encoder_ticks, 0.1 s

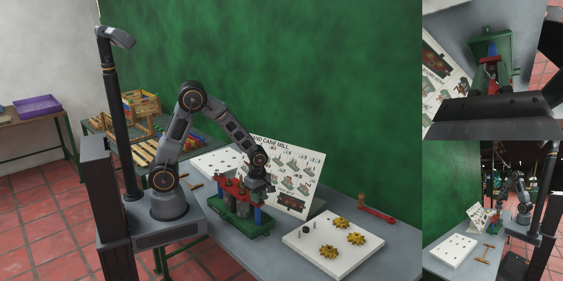R joints 14 18 127 -1 36 62, 402 -87 164, -1 0 -100, -97 -25 1, 20. Torso joints 577. Base. Camera -99 -1101 918, 28 87 -40, 94 -33 -7
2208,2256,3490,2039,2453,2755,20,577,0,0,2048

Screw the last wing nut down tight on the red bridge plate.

2208,2251,3495,2044,2448,2779,34,577,0,0,2048
